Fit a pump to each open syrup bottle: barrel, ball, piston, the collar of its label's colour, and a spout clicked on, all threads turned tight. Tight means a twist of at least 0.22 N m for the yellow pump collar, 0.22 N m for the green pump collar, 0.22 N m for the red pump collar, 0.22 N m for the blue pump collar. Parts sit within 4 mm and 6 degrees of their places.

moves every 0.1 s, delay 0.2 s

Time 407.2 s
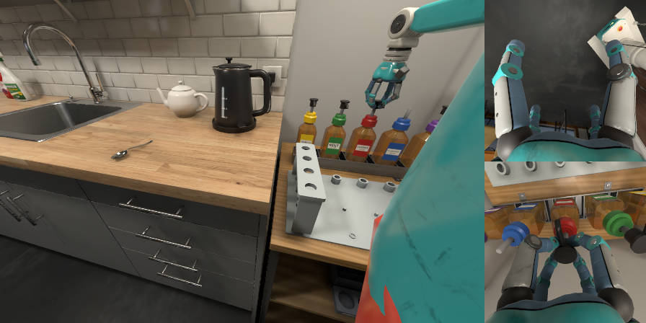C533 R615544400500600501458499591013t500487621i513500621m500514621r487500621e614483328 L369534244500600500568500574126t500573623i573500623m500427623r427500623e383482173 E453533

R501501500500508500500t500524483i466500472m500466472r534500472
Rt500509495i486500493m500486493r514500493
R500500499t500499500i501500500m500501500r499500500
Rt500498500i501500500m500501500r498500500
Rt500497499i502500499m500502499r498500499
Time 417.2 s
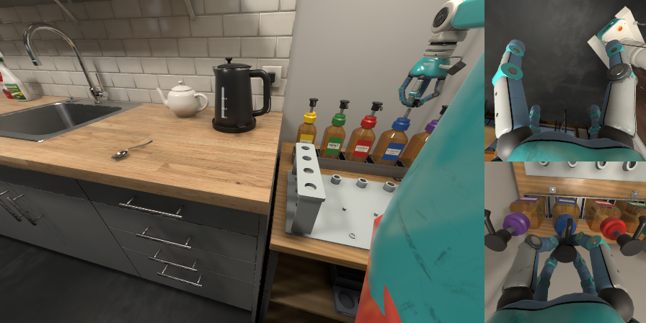C533 R639541394501600501445500584016t500486622i514500623m500515622r485500623e617486325 L369534244500600500568500574126t500573623i573500623m500427623r427500623e383482174 E453533

Ri482502490m498481490r520502489
Ri482502490m498481489r520502489
Ri482502490m498481489r520502489
Ri482502490m498481489r520502489
Ri482502490m498481490r520502489
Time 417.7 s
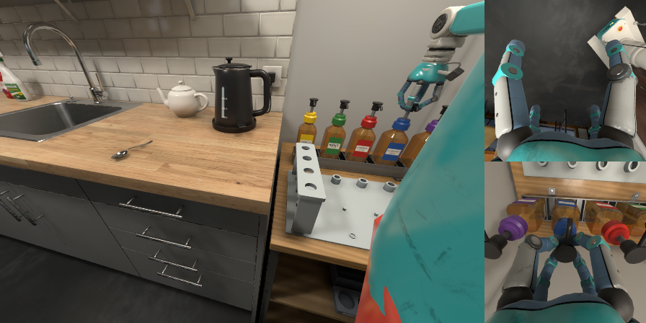C533 R639544394500600501445499583016t500486622i514500623m500515622r485500623e617487325 L369534244500600500568500574126t500573623i573500623m500427623r427500623e383482173 E453533

R501498499i482502490m498481490r520502489
Ri482502490m498481490r520502489
Ri482502490m498481489r520502489
R501499500i482502490m498481489r520502489
Ri482502490m498481489r520502489
Ri482502490m498481490r520502489
Ri482502490m498481490r520502489
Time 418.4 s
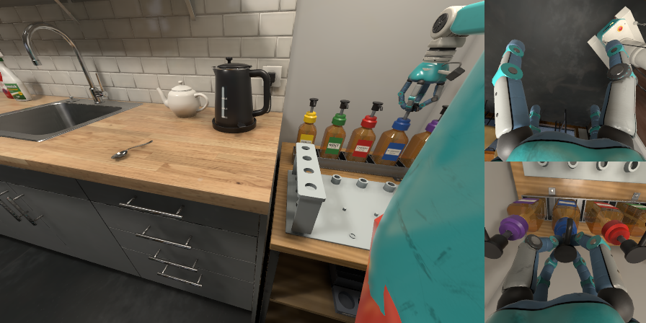C533 R639544394500600501445499583016t500486622i514500623m500515622r485500623e617487325 L369534244500600500568500574126t500573623i573500623m500427623r427500623e383482173 E453533

R500500500t500520488i471501479m499470479r531501478
R500503500t500529476i460501461m499460461r541501460
R500506499t500531474i458501457m499459457r542501456
R500508499i459501458m499459458r542501456
R501511499i459501458m499459459r541501457
R501515499i459501458m499459459r541501458
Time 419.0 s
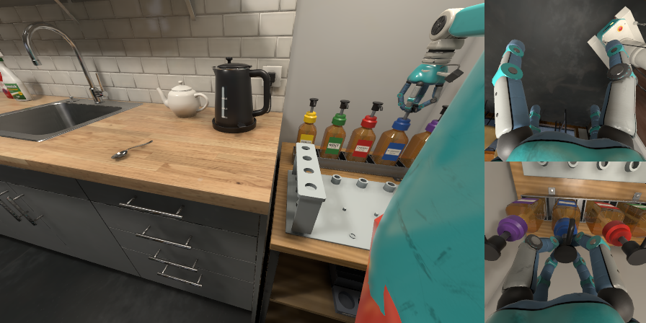C533 R639545394500600501445499583014t500487622i514500622m500514622r486500622e617488325 L369534244500600500568500574126t500573623i573500623m500427623r427500623e383482173 E453533

R501518499499500500500
hold
R502513499
R502506499
R502501499
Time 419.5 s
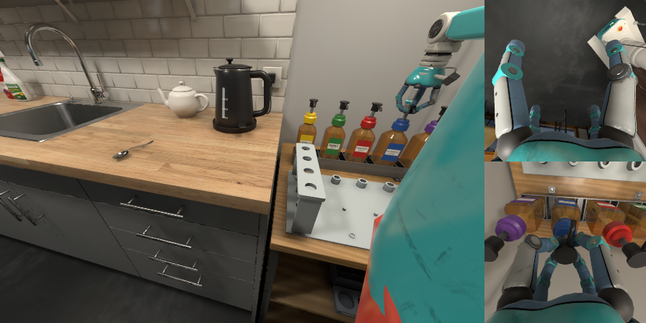C533 R639546395501600502444499583013t500487621i513500621m500514621r487500621e616489326 L369535244500600500568500574126t500573623i573500623m500427623r427500623e384482174 E453533

R501497499e502495498
R500494498
R500492499
R501494499
hold
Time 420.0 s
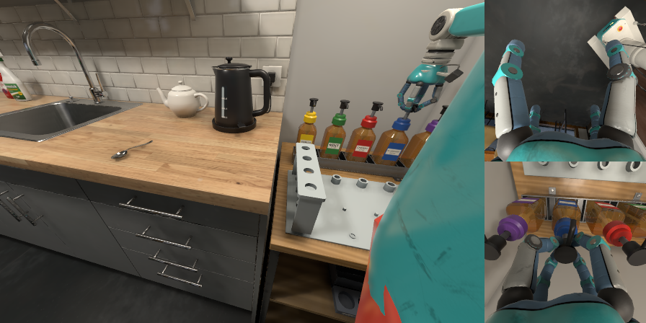C533 R639544394501600501444500583013t500487621i513500622m500514621r487500622e617487325 L369534244500600500568500574126t500573623i573500623m500427623r427500623e383482173 E453533

R500496499
hold
hold
hold
R500499500500496500500
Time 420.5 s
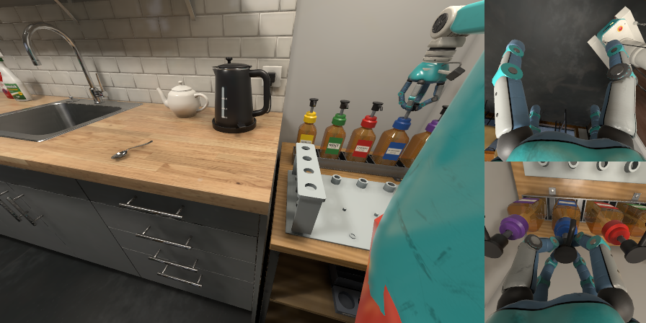C533 R639543394501600501444500583013t500487621i513500622m500514621r487500622e617486324 L369534244500600500568500574126t500573623i573500623m500427623r427500623e383482173 E453533

R500500500500491500500
R500501499500489500500
R501501499500490500500t500524482i465500471m500465471r535500471
Rt500509495i486500493m500486493r514500493
R500500499t500499500i501500500m500501500r499500500
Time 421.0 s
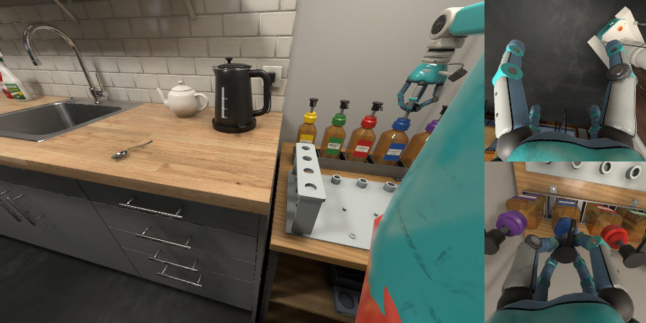C533 R639544394500600501436500577013t500487621i513500622m500514622r487500622e617487325 L369534244500600500568500574126t500573623i573500623m500427623r427500623e383482173 E453533

Rt500498500i502500500m500502500r499500500
Rt500497500i502500500m500502500r498500500
Rt500497499i503500499m500503499r497500499
Rt500488501i511500500m500511500r488500500
Rt500490501i511500500
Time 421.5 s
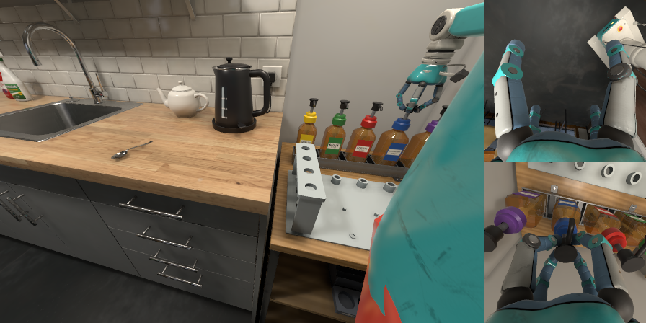C533 R639545394500600501433500574020t500484622i517500623m500517622r484500623e617487325 L369535244500600500568500574126t500573623i573500623m500427623r427500623e383482173 E453533

Ri509500501m500509501r491500501
Rt500497501
R501498500
R501490500
R500481499t500499500i501500500r499500500
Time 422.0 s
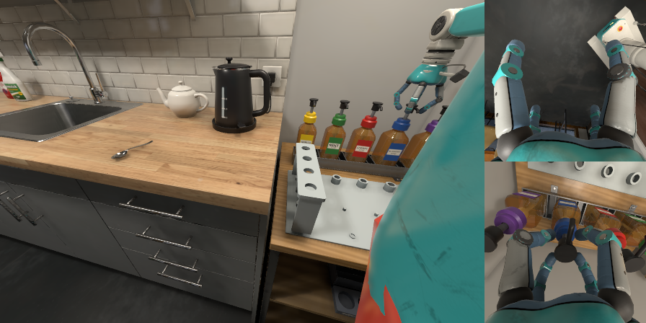C533 R639545394500600501433500574041t500473623i527500623m500527623r473500623e617487325 L369535244500600500568500574126t500573623i573500623m500427623r427500623e383482173 E453533

R499469497
R498463492500499500500t500496500i504500500m500504500r496500500
R494470481
R491481470t500496500i504500500m500504500r496500500
R490488461t500495500i506500500m500506500r494500500
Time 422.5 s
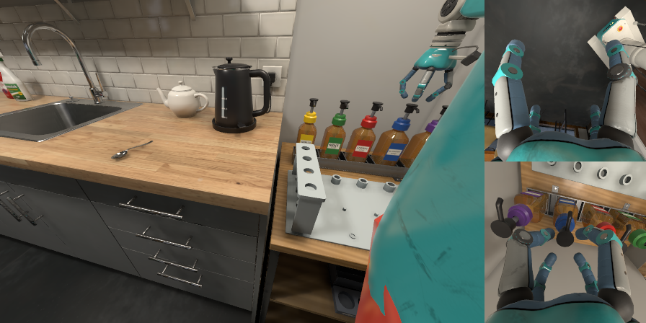C533 R639533393500600501432500574044t500471623i529500623m500529623r471500623e620481322 L369535244500600500568500574126t500573623i573500623m500427623r427500623e383482173 E453533

R490490456i504500500m500504500r496500500
R489491455t500493500i508500500m500508500r492500500
R489491458t500497500i504500500m500504500r496500500
R491493468t500494500i506500500m500506500r494500500
R494496479
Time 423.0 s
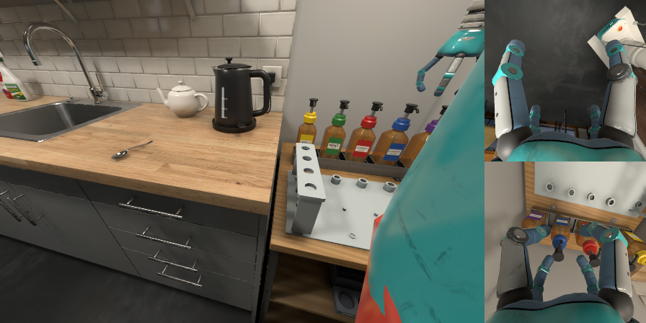C533 R634525372501600502432500574058t500464623i536500623m500536623r464500623e634482300 L369535244500600500568500574126t500573623i573500623m500427623r427500623e383482174 E453533

R497498490t500497500
hold
hold
hold
hold
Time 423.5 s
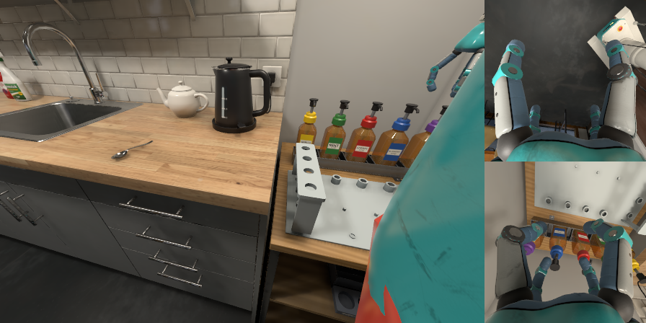C533 R631523362501600502432500574069t500459623i541500623m500541623r459500623e637483291 L369535244500600500568500574126t500573623i573500623m500427623r427500623e383482173 E453533

hold
hold
R500500499
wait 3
R500499500499500500500
hold
hold
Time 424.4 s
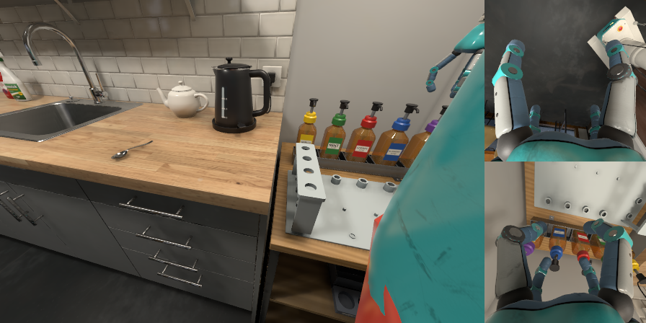C533 R631524362501600501432500574069t500459623i541500623m500541623r459500623e637483291 L369535244500600500568500574126t500573623i573500623m500427623r427500623e383482173 E453533

hold
hold
hold
hold
hold
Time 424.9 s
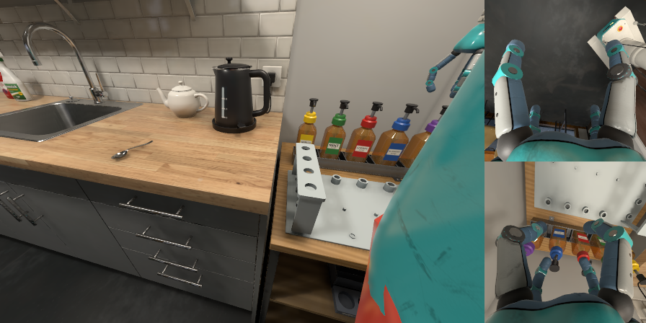C533 R631524362501600501432500574069t500459623i541500623m500541623r459500623e637483292 L369535244500600500568500574126t500573623i573500623m500427623r427500623e383482173 E453533

hold
hold
hold
hold
hold
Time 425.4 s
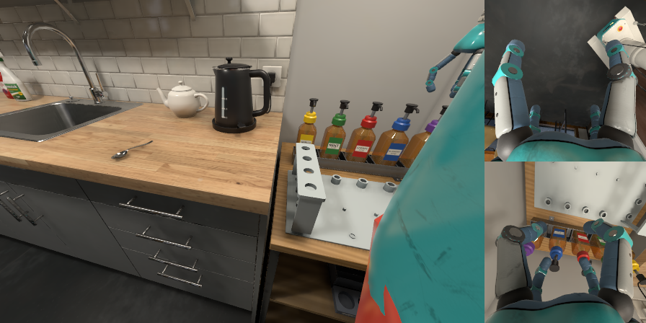C533 R631524362501600501432500574069t500459623i541500623m500541623r459500623e637483292 L369535244500600500568500574126t500573623i573500623m500427623r427500623e383482173 E453533

done
